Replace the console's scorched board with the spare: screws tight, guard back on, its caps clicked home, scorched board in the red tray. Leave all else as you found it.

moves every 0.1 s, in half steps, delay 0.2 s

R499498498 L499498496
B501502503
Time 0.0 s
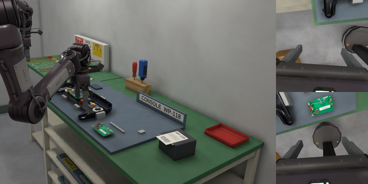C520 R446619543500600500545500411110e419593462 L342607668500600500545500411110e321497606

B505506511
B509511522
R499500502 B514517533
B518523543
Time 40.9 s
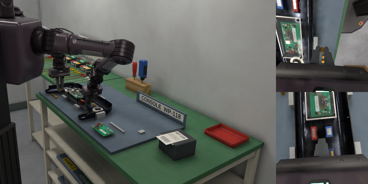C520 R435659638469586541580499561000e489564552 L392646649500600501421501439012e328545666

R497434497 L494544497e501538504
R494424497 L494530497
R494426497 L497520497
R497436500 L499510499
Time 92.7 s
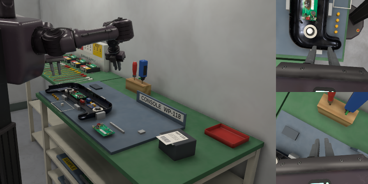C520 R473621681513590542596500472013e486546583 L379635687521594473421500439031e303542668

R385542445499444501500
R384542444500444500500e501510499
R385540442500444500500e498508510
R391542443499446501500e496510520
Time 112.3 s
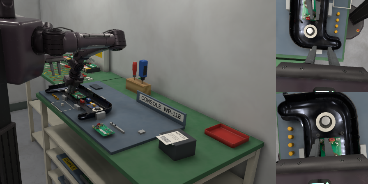C520 R404657670474591534579500561013e477562606 L379635688521594473421500439031e303542668

hold
hold
hold
hold
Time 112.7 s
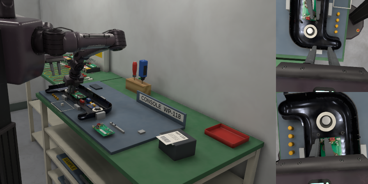C520 R404656670474591533579500561013e477562606 L379635688521594473421500439031e303542668

hold
hold
R499488499e498490504
R500474497e501482501
R503456492e506478492
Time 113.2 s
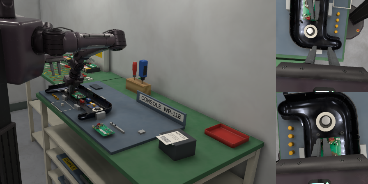C520 R404656670474591533579500561006e477562606 L379635688521594473421500439031e303542668

R514444479e515476475
R539458448e532480441
R561480415
R574494397
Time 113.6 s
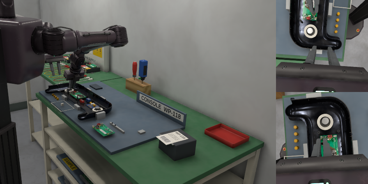C520 R407646667474590534579500561006e479556602 L379635688521594473421500439031e303542668

R580498395
R577500395
R576500396
R576500396
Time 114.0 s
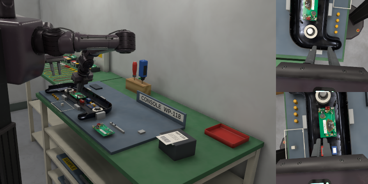C520 R424645645473590534579500561006e489557573 L379635687521594473421500439031e303542668

R576500396
R577500395e428528344
R577500395e413524360
R577502395
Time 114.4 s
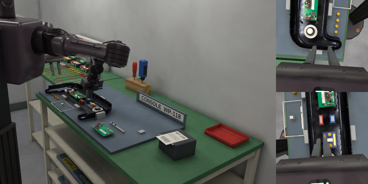C520 R441645621474590534579500562006e483563533 L379635687521594473421500439031e303542668

R579502393
R580502395e424488434
R578506396
R577512395
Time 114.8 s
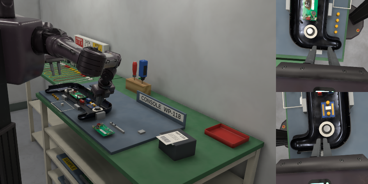C520 R456645601474590534579500561006e463565506 L379635687521594473421500439031e303542668

R576514396e466480480
R568514405
R559516419
R544516438
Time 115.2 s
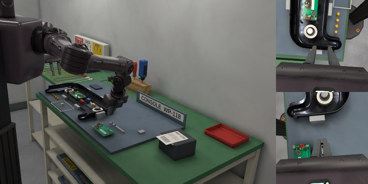C520 R476648575473590534579500561006e450561497 L379635687521594473421500439031e304542668

R529516460
R512518481
R500518494
R499512499
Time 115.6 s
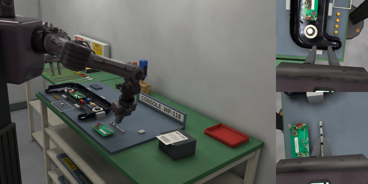C520 R485652563473590534579500561006e450558497 L379635687521594473421500439031e304542668

hold
R497498500
hold
hold
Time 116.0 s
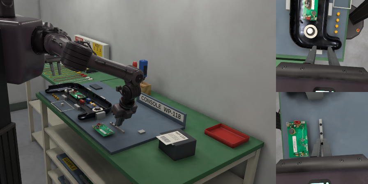C520 R485655563474590533579500561006e451558498 L379635687521594473421500439031e304542668

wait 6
R499502499
R496504498
R496502498
hold
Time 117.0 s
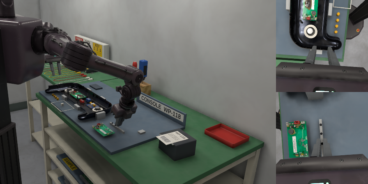C520 R485655563474591533579500561006e451558498 L379635687521594473421500439031e304542668

hold
R499504499
R499508499e504512502
R497508500
R497510500
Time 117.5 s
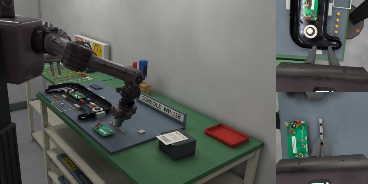C520 R485656563474590533579500561006e451558498 L379635687521594473421500439031e304542668

hold
hold
R497506500
R497500500
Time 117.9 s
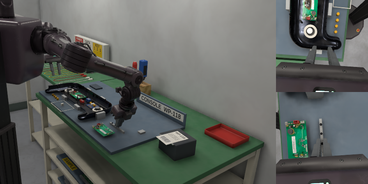C520 R485656563474590534579500561006e451559498 L379635687521594473421500439031e304542668

R497494500
R496490498
R496490498
hold
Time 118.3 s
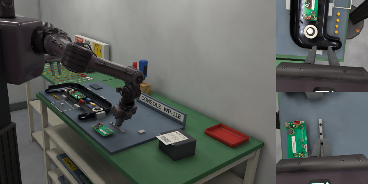C520 R485655563474591533579500561006e451559498 L380635687521594473421500439031e304543668

R499498499
hold
hold
hold
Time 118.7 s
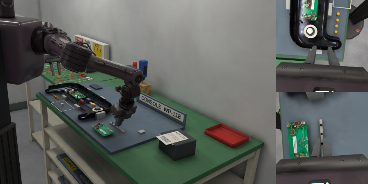C520 R485655563474591533579500561006e451559498 L379635688521594473421500439031e303542668

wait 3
R499504499
R499510499
R497512500
R496510498
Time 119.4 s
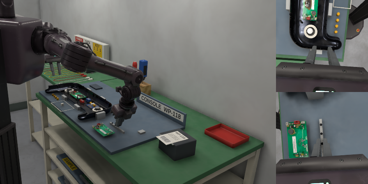C520 R485656563474590533579500561006e451559498 L379635687521594473421500439031e304542668

hold
hold
hold
hold
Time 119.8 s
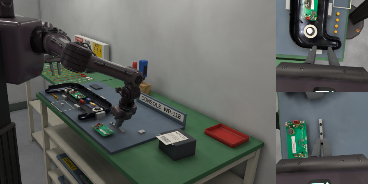C520 R485656563474590534579500561006e451559498 L379635687521594473421500439031e304542668

R496504498
R496498498
R496494498
R496490498
R496490498
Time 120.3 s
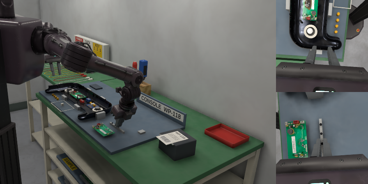C520 R485656563474590533579500561006e451559498 L379636687521594473421500439031e304543668

hold
hold
hold
hold
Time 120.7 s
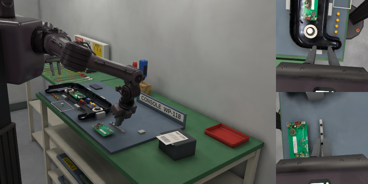C520 R485655563474591533579500561006e451558498 L379635687521594473421500439031e303542668

hold
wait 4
R499502499
R500502497
hold
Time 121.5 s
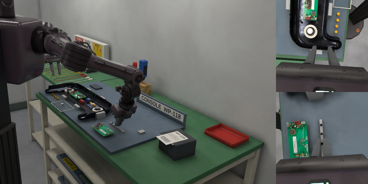C520 R485655563474591533579500561006e451558498 L379635687521594473421500439031e304542668

R497500497
hold
hold
hold
R497498500
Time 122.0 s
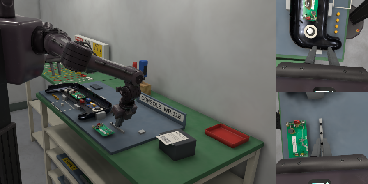C520 R485655563474591533579500561006e451558498 L379635687521594473421500439031e304542668

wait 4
R497504500
R497508500
R499508499
R497510497
hold
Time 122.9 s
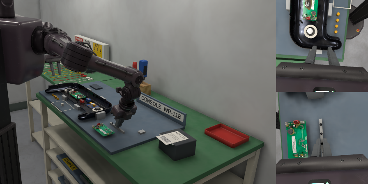C520 R485656563474590534579500561006e451559498 L379635687521594473421500439031e304542668

hold
R497504497
R497500497
R497494497
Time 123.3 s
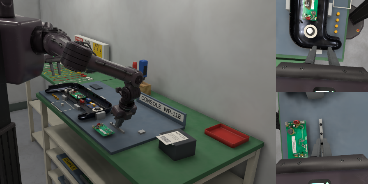C520 R485656563474590534579500561006e451559498 L379635687521594473421500439031e304542668

R497490497
R496490498e497508497
Re500508497
hold
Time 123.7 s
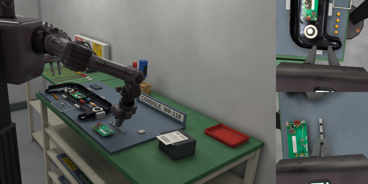C520 R485655563474591533579500561006e451558498 L379635687521594473421500439031e304542668

hold
hold
hold
hold
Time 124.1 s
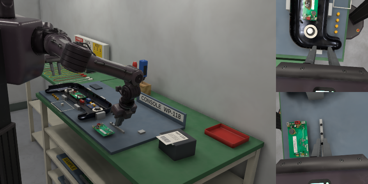C520 R485655563474591533579500561006e450559498 L379635688521594473421500439031e304543668

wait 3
R497502500
R499502501
R499500501
hold
hold
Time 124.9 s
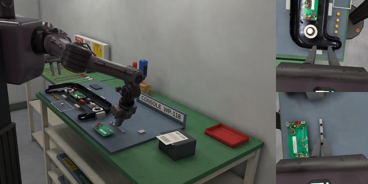C520 R485655563474590533579500561006e451559498 L379635687521594473421500439031e304543668

hold
R496500498
hold
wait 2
R499502499
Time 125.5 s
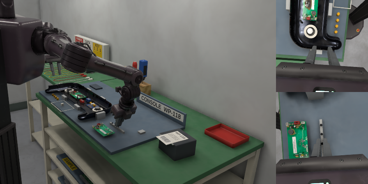C520 R485655563474591533579500561006e451559498 L379635687521594473421500439031e304543668

R499506499
R499508499
R497508497
hold
hold
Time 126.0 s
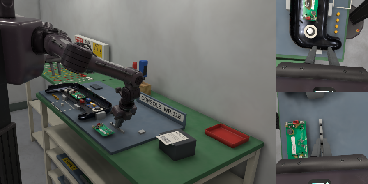C520 R485657563474590533579500561006e451560498 L379635687521594473421500439031e304543668

R499500499500500500510
R499500499500500500507
hold
hold
hold
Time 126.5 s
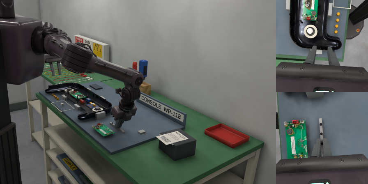C520 R485657563474590534579500561007e451560498 L379635687521594473421500439031e304543668

hold
R496496498
R496486498
R494476503
R485468519
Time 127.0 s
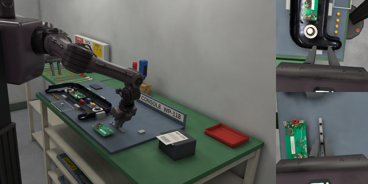C520 R485657563474590534579500561013e451560498 L379635687521594473421500439031e304543668

R473464541
R453468570
R438474595e519524512
R431478606e536530521
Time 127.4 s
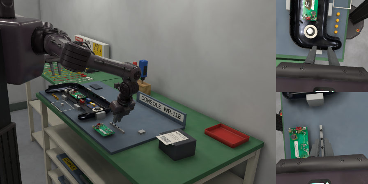C520 R482651568474590534579500561013e450558497 L379635687521594473421500439031e304543668

R433480607e548526532
R430486607e564522547
R430492607e576516563
R430496607e585508582
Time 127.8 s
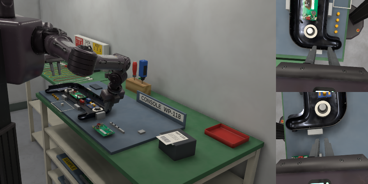C520 R469647588474591533579500561013e457564502 L379636688521594473421500439031e304543668

R430498607e589500600
R430498607
R430496607
R430498607
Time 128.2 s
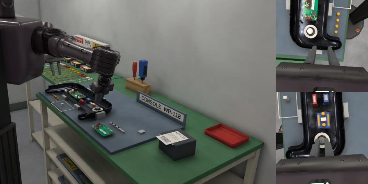C520 R452646615474591533579500561013e475566520 L379635687521594473421500439031e304542668

R430498607501502499500
R431498606
R434498603e498474661
R444510584e487484628
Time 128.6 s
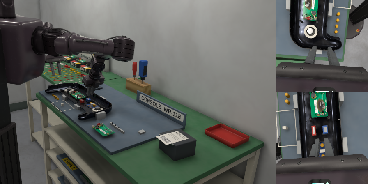C520 R437645639474591533579500561013e489560554 L379635688521594473421500439031e303542668

R458522560e483500594
R477534532e486508559
R492542510
R499536499
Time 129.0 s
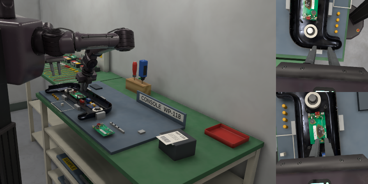C520 R425648659475591533579500561013e487557582 L379635688521594473421500439031e303542668

R500524497
hold
R500502500
hold
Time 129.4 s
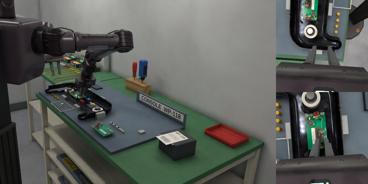C520 R424656660474591534579500561013e486559586 L379635687521594473421500439031e303542668

hold
R497498497
hold
R499498499500500500487
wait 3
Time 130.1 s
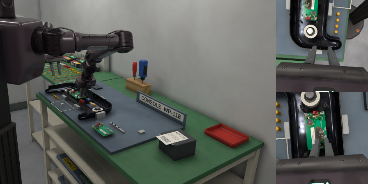C520 R424656660474591534579500561013e486559586 L379635688521594473421500439031e303542668

hold
hold
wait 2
R497488497
R499472496
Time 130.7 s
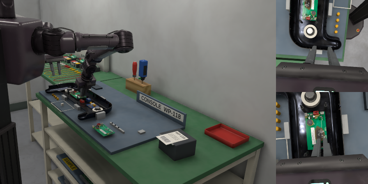C520 R424656660474591534579500561006e486559586 L379635688521594473421500439031e303542668

R505454490
R511444476
R532460443
R555482409
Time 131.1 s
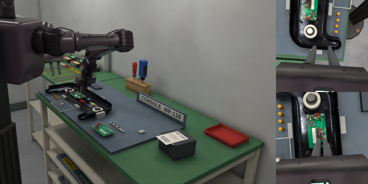C520 R425651659475591534579500561006e487558583 L379635688521594473421500439031e303542668

R567494390
R569498386
R567500387
R569500388
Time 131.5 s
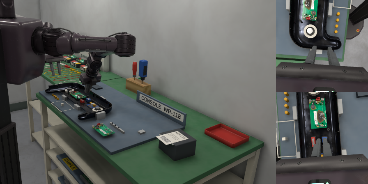C520 R434645645475590534579499561006e489560556 L379635688521594473421500439031e303542668

R569500388e424526361
R567500387e414522379
R567502387e415506404
R570504387e421494426
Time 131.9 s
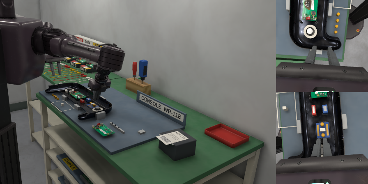C520 R452645617474590534579499561006e476566521 L379635687521594473421500439031e303542668

R572506386e432484443
R570508387
R569512388e464452473
R567514390
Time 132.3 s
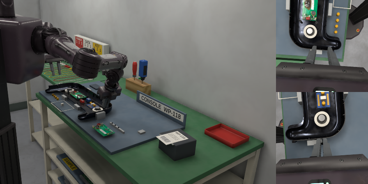C520 R467646592474590534579500561006e457565502 L379635687521594473421500439031e304542668

R561514398
R554512410
R541512433
R525516456
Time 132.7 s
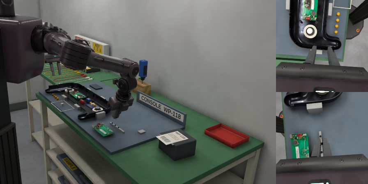C520 R482649568474590534579500561006e450556497 L379635687521594473421500439031e304542669

R511518479e508508506
R502518493e507512505
R497510500
hold
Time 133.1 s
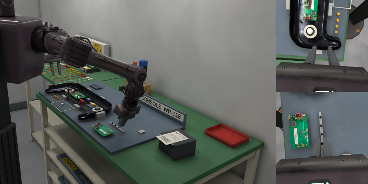C520 R489653557474590534579500561006e451555498 L379635687521594473421500439031e304542668

hold
hold
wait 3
R499502499
R497506500
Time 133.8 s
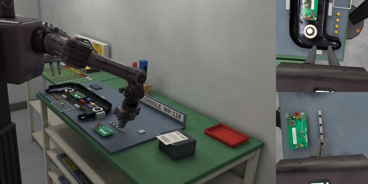C520 R489654558474591534579500561006e451556498 L379635687521594473421500439031e304542668

hold
hold
R497498497
hold
hold
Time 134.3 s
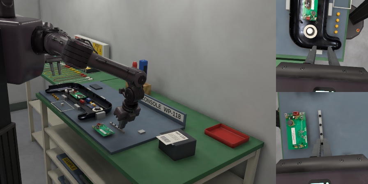C520 R489655558474591534579500561006e451556498 L379635687521594473421500439031e304542668

hold
R499504499
R497508500
R497510500
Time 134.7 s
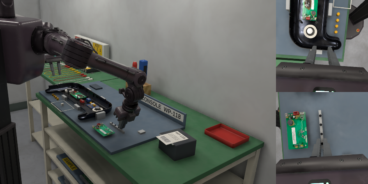C520 R489655557474591534579500561006e451556498 L379635687521594473421500439031e304542668

R499508499
R499504499
hold
hold
